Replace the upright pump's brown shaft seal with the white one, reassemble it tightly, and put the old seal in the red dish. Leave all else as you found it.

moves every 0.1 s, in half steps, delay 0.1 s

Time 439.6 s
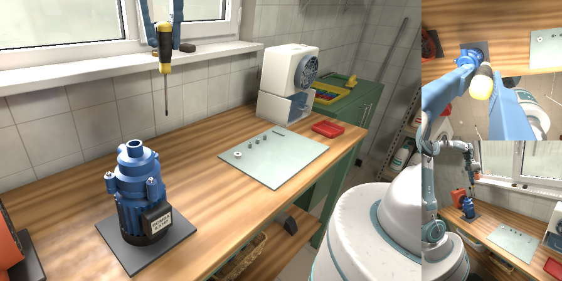C529 R480524390499600500595501531029e565451347

R580518579500538500500
R580526579500536500500
R578532579502534499500
R575536578501532498500
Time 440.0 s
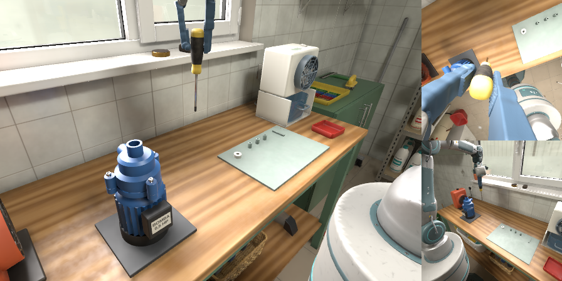C529 R496529407499600499600501504029e572449350

R575538578501532498500
R575540578502532499500
R575538578502530499500
R575538578502530499500
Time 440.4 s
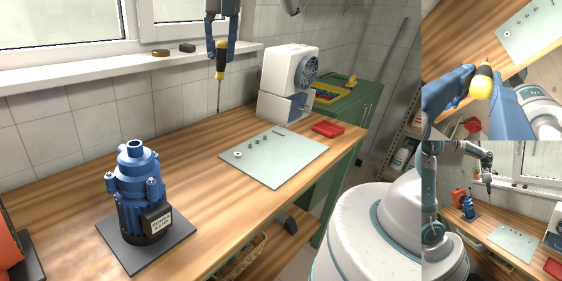C529 R513539425499600500598501478029e576450357

R573540579502532499500
R573542579500532500500
R573544577500530500500
R571548577501528498500
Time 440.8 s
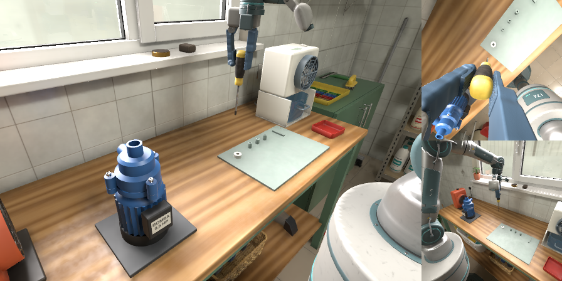C529 R526547440499600499591501459029e577452363

R568550576501526498500
R568550576502526499500
R568552574502526499500
R568554574502524499500
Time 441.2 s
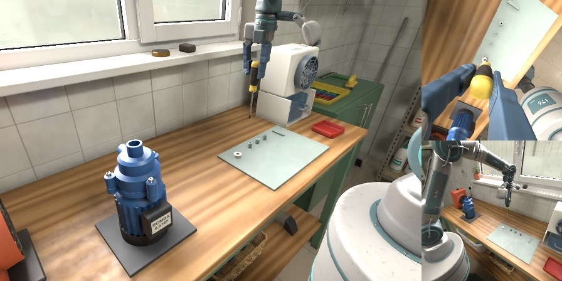C529 R540558456499600499581500442029e578456374

R566554574502524499500
R562554569502524499500
R556552563502520499500
R544550552502514499500
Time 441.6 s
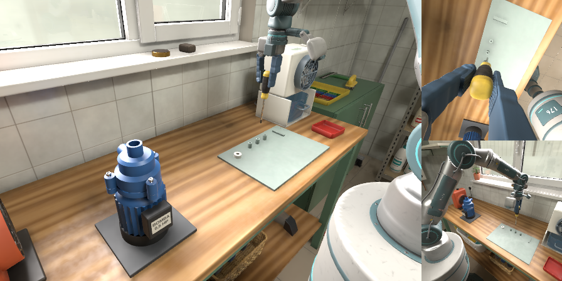C529 R554569471499600499570500429029e581463387

R535548540500508500500
R522542527500504500500
R513536517
R507524508
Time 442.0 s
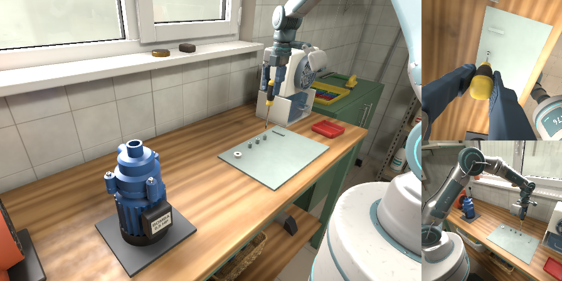C529 R560580479499600499566500425029e583470397

R506514505
hold
hold
hold
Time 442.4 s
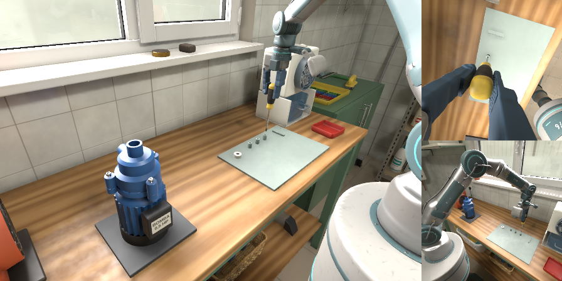C529 R561583481499600499566500425029e583472399

R499498496
hold
R499498496
R497498497
R497498497
hold
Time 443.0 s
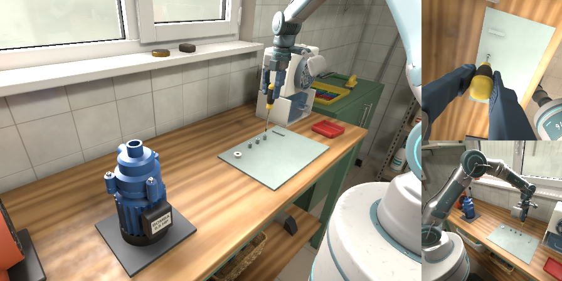C529 R561583480499600499566500425029e583472399

hold
R502502499
R504506501
R507508502
R507506502
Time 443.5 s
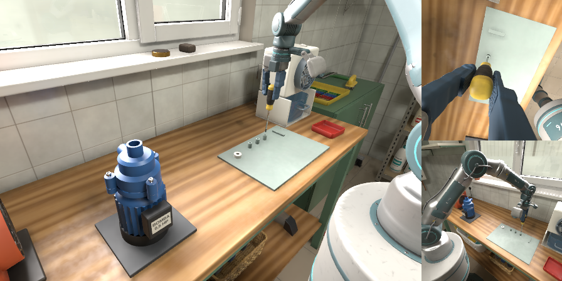C529 R561584481499600499566500425029e582473400

hold
hold
hold
hold
hold
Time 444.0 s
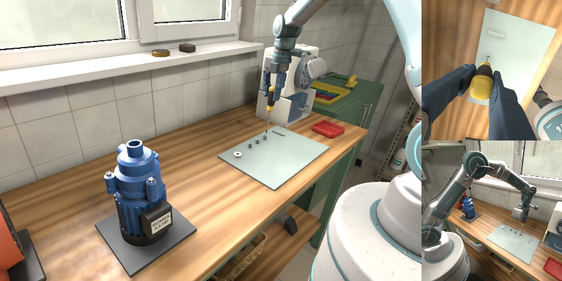C529 R562585481499600499566500425029e583474400

hold
R501496498
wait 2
R499496498
hold
R499498498
R501504498
R501506498
R501508498
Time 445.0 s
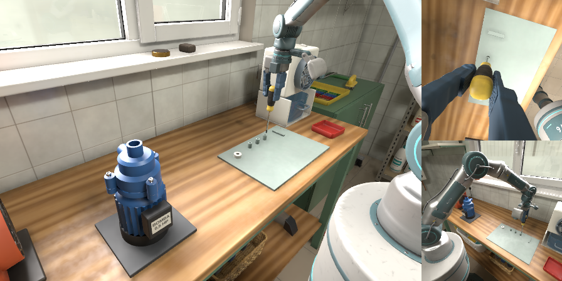C529 R562586481499600499566500425029e583474401

R499508498
R499510498
R499512498
R499498498
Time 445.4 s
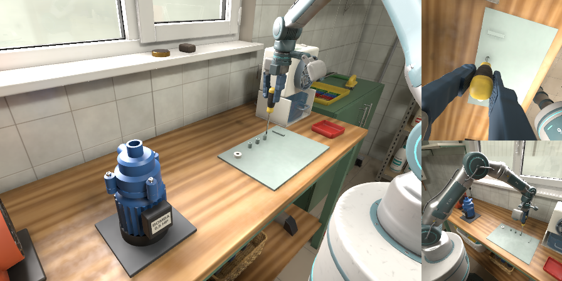C529 R562587481499600499566500425029e583474401

hold
hold
hold
hold
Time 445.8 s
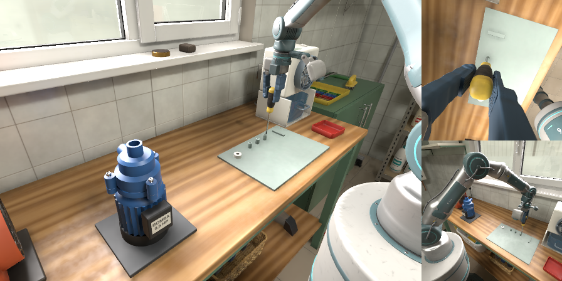C529 R562587482499600499566500425029e583474401

hold
R501494498
R501490498
R501484498
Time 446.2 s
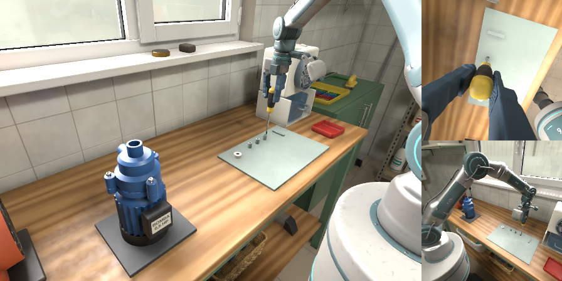C529 R562587482499600499566500425029e583474401

R499482496
R499484496
R499488498
hold
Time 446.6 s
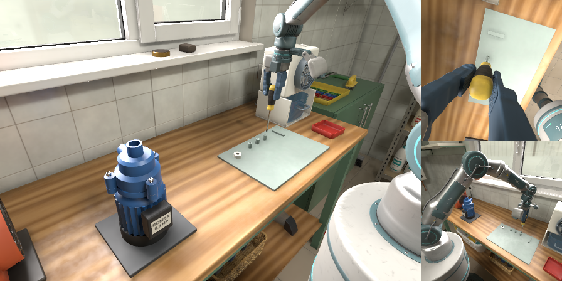C529 R562584481499600499566500425029e583473400

R501494498
hold
hold
R502500499
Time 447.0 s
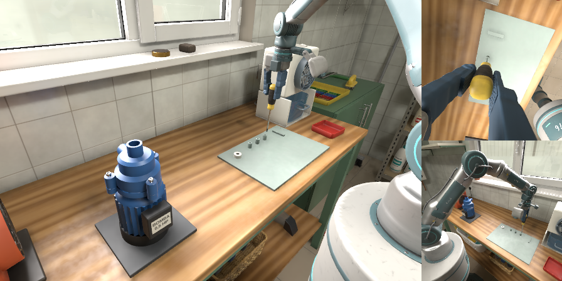C529 R563583481499600499566500425029e583473400

R502502499
R504504501
R504502501
R502500499
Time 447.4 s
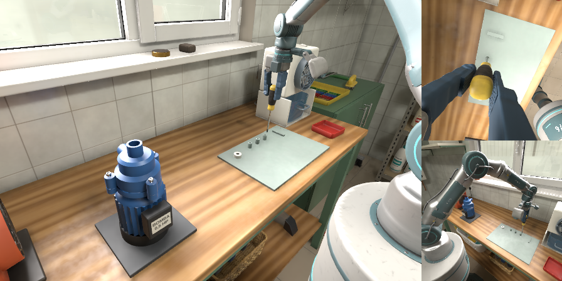C529 R563585482499600499566500425029e583473400

hold
hold
R501500496
R501504496
R501506498
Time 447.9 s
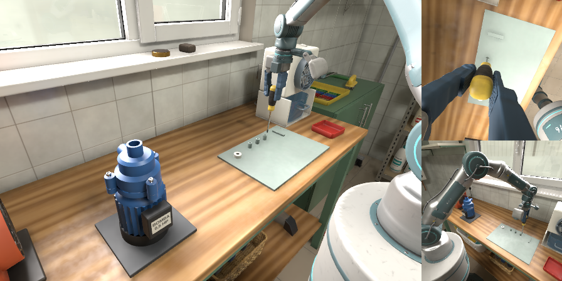C529 R563585482499600499566500425029e583474401

R501508498
R501508498
R499510498
R499510498
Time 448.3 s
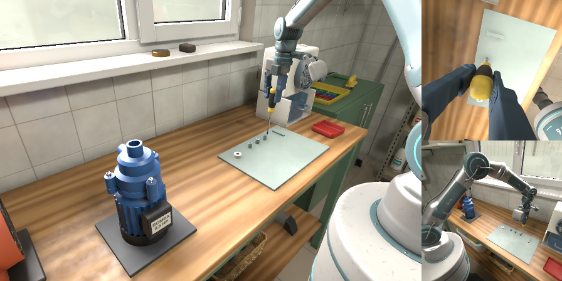C529 R564587482499600499566500425029e583474401

R499510496
R501508496
R499508498
R499508498
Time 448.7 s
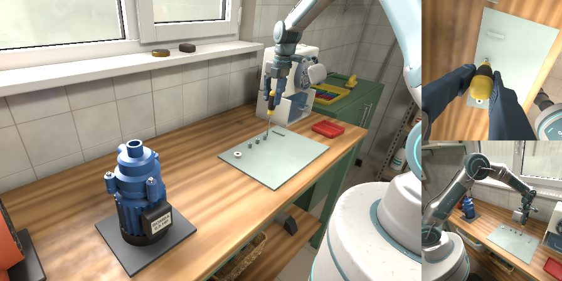C529 R564590482499600499566500425029e583475402

R499508498
R499506498
hold
hold
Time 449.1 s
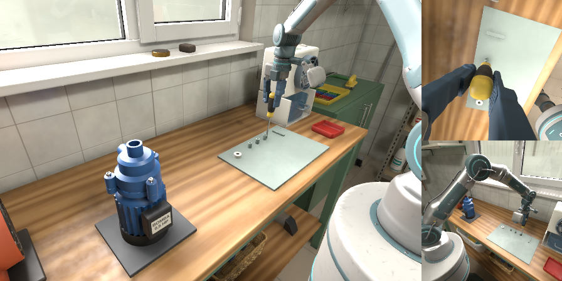C529 R563592482499600499566500425029e583476403

hold
R501498496500500500525
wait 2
R499496498
hold
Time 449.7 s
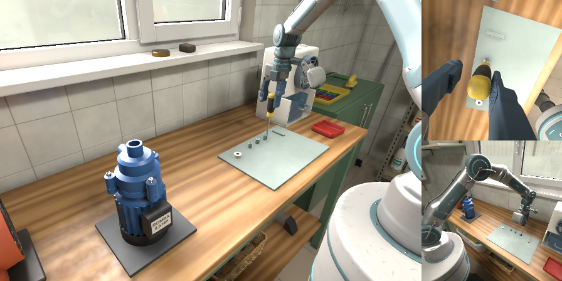C529 R563592482499600499566500425054e583476403

hold
hold
hold
hold
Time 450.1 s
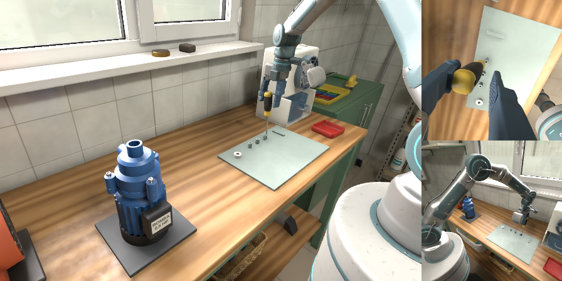C529 R563592482499600499566500425054e583476403

R501496496
R503490495
R505472494
R504452493
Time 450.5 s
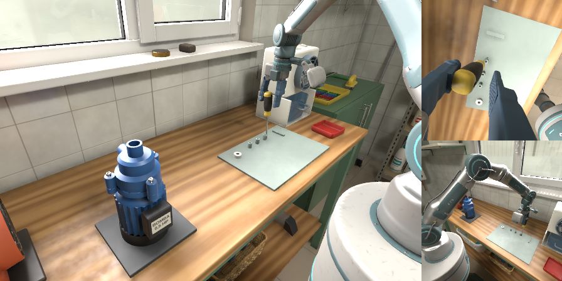C529 R564591481499600499566500425054e583475402

R502428491500502500500
R496414487500504500500
R482418474500508500500
R467434458500514500500
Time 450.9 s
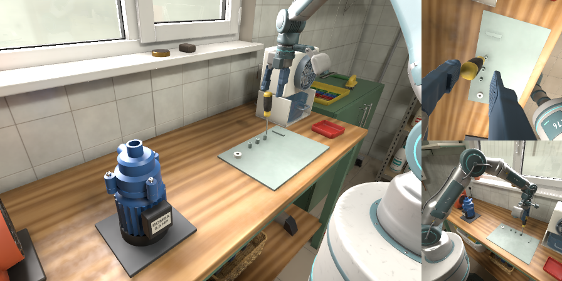C529 R564576480499600500565500424054e584468395

R447458441499520498500
R434474426500526500500
R425488416500528500500
R424492412498530501500
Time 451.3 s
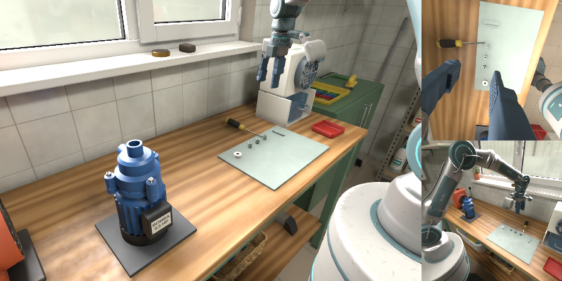C529 R554569469500600500554500416054e581463387

R424494412498532501500
R425492414499532502500
R424492412499530502500
R424492412498530501500
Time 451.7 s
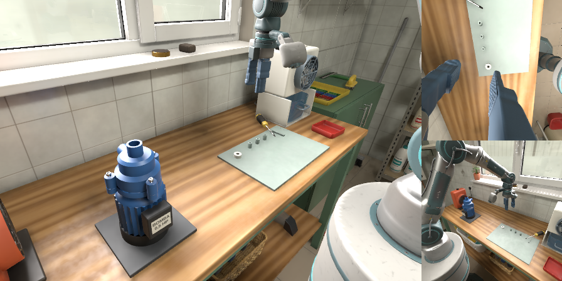C529 R538568452500600500533500406054e576457376

R422494412498530501500
R423492414499530502500
R425492414499530502500
R425492414499530502500
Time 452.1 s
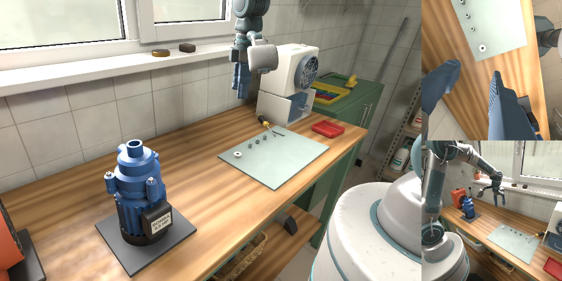C529 R522567434500600500512500401054e572454367

R424494412499530502500
R424494412499532502500
R425492414499532502500
R425492414498530501500
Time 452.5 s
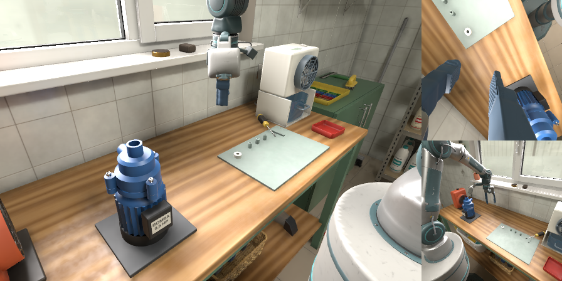C529 R504566413500600500486500401054e566453358

R425492414499530502500
R425492414499530502500
R426492413499530502500
R425492414499530502500
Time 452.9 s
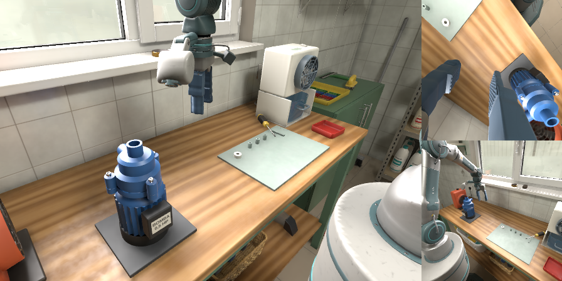C529 R490565398500600501467501406054e561454354

R425492414499530502500
R425492414499530502500
R425492414499530502500
R427492415499530502500
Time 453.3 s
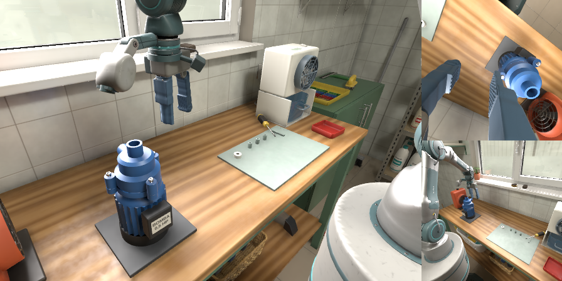C529 R474563380500600501447501415054e554456348

R433492422498528501500
R443494433498524501500
R459496454499516502500
R476496469499510502500
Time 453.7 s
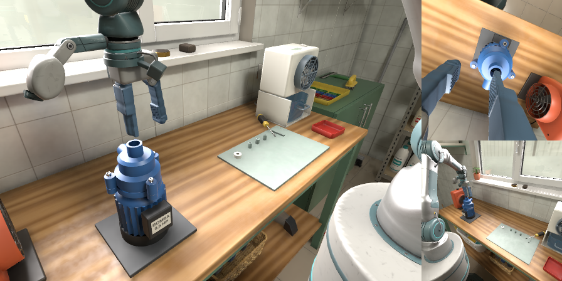C529 R460562364501600500431501428054e545460343

R492494486
R498496494
hold
hold
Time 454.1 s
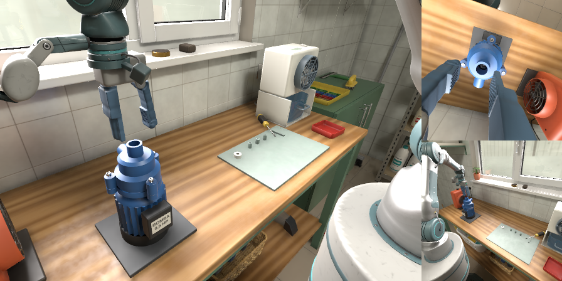C529 R456562360501600500427500431054e543461342

hold
hold
R506496500
hold
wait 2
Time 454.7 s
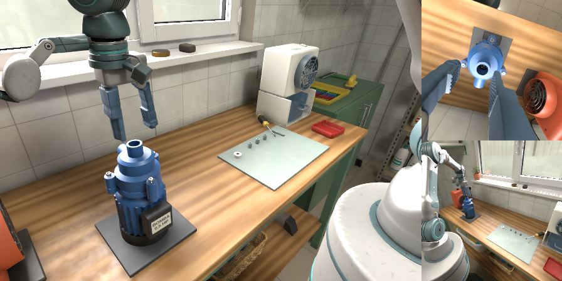C529 R456562360500600500428500431054e543461342

R503508497500500500494
R505518496
R506530498
R506536498
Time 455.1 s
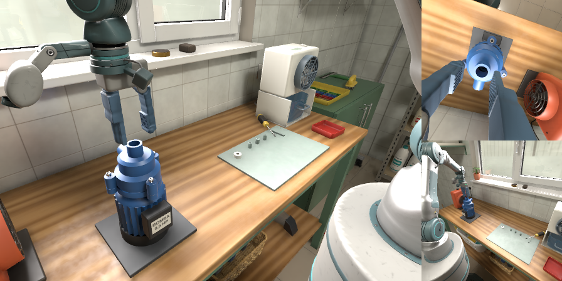C529 R457566360500600500428500431048e542462342

R506536498
R506528498
R504518499
R504512501
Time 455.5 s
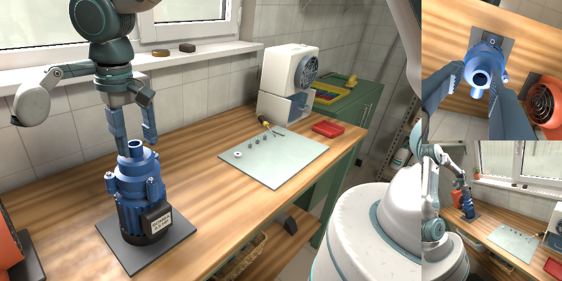C529 R457573360501600500428500431048e540463343

R504508501
R504504499
hold
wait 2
R504500499501500502460
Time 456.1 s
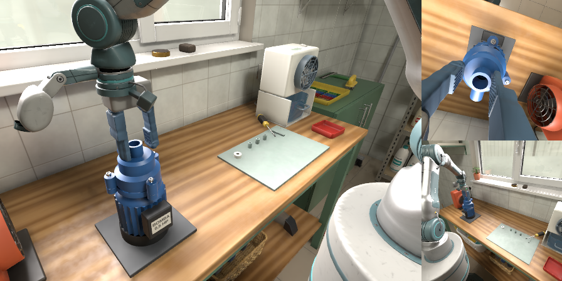C529 R457574360500600500428500431048e540464343

R504500499501500502460
R504500499500500500460
R504500499499500498466
R501500498500500500500
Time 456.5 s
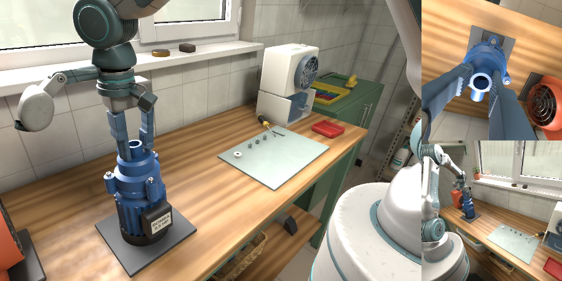C529 R457574360500600500428500431032e540463343

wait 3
R501498498
R501494498
R501490498
R504486499
R504482499
R504480499
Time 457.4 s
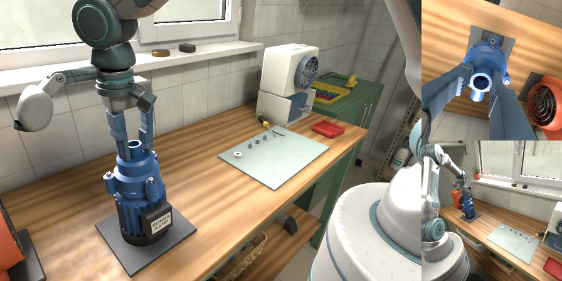C529 R457574360500600500428500431032e540463343

R504480499
R502482499
R502478499
R502482499502500499500
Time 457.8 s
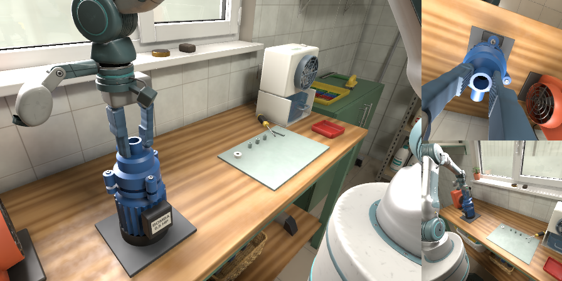C529 R457572360500600500428500431032e541463343

hold
hold
hold
hold
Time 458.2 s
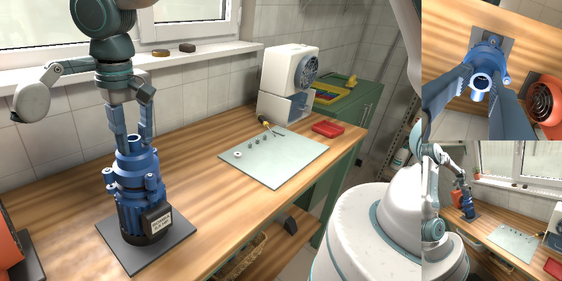C529 R457570360500600500428500431032e541462343

R504490499
R504486499
R504478499
R504472499
R504462499
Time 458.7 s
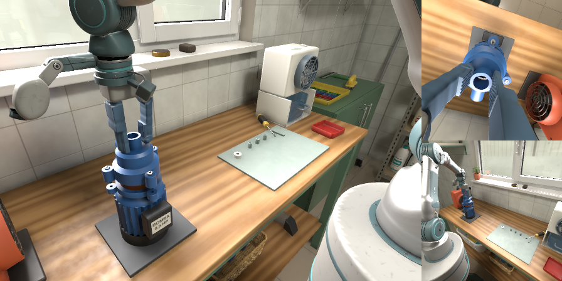C529 R457568360500600500427500431032e542462342

R504454499
R504446499
R504442501
R509444508
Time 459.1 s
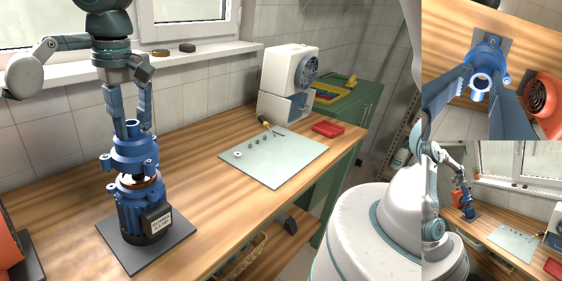C529 R458560360500600500428500431032e545460342

R514448519
R522458531
R527468542
R532482553
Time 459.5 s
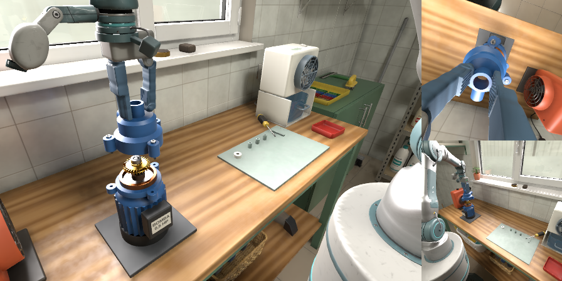C529 R461551367500600500428500431032e550457343

R538490564
R543500569
R544504571
R544508571
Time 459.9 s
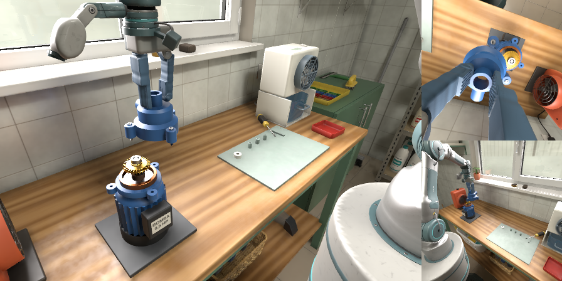C529 R467552379499600499428499431032e553456347

R542512571
R541518569
R541524567
R540530563
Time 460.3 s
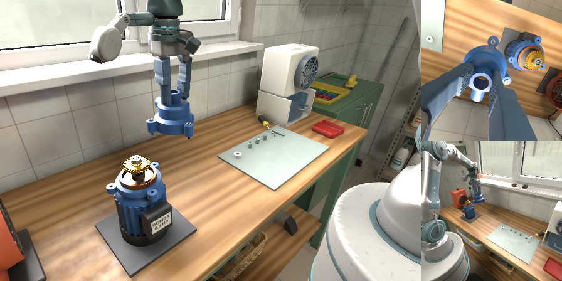C529 R475557394499600500428499431032e555456352

R536536560
R535542556
R533546555
R532552551
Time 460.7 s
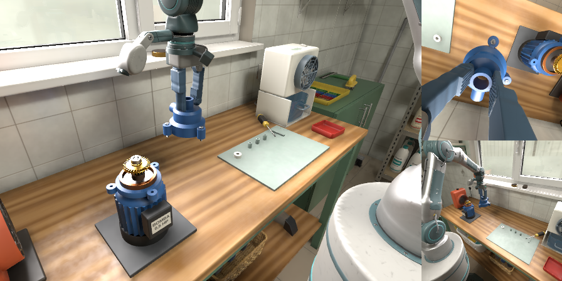C529 R482566407499600500428499431032e555458359

R531556547
R529558543
R526560538
R525564534
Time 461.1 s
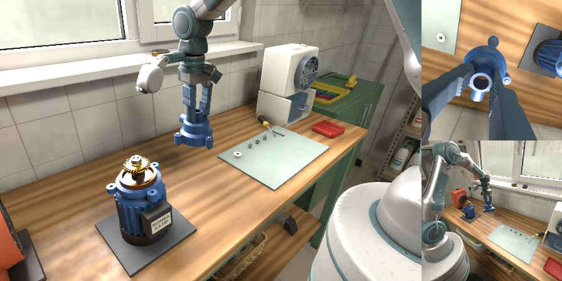C529 R488580417499600500428499431032e553462366

R522566531
R518570526
R514570521
R511566516
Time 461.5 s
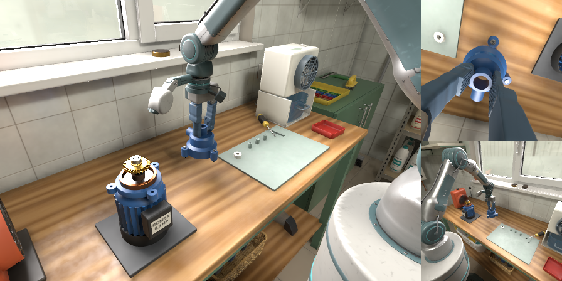C529 R492596423499600500427499431032e549469374

R510560512
R509548508
R507536504
R504522501
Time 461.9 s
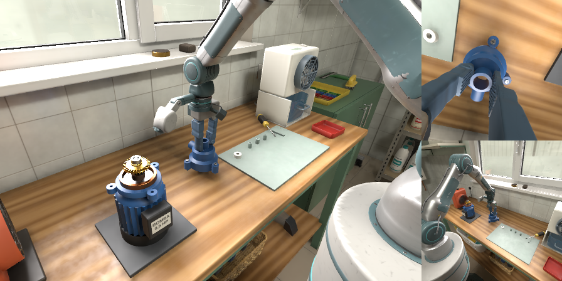C529 R493609426500600500427500431032e544476380

R504512499
hold
R502494499
hold
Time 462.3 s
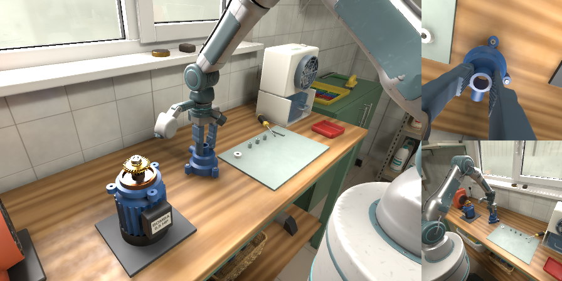C529 R493613426500600500427500431032e543478382

hold
R501494498
R503496497
R504500499
R504504499
R502506499
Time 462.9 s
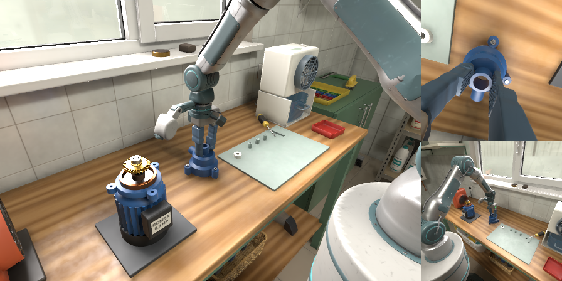C529 R493614426500600500427500431032e542479382

R502506499
R502502499
R504498499
R504498499
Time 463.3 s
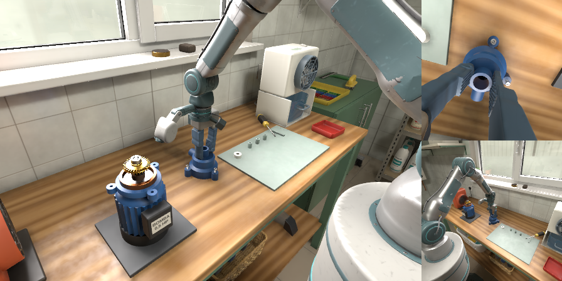C529 R493616426500600500427500431032e541480383

hold
hold
R502492499
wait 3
R502498499500500500517
hold
hold
R504498499
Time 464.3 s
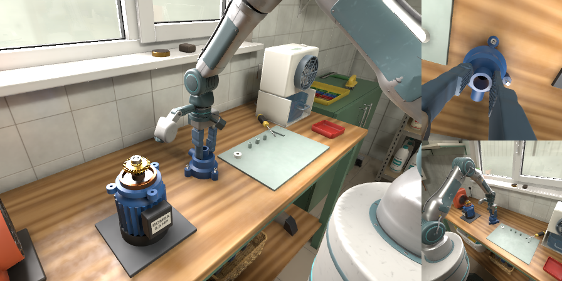C529 R493616426500600500427500431042e541481383

hold
hold
R503494497
R503488497
R501468496
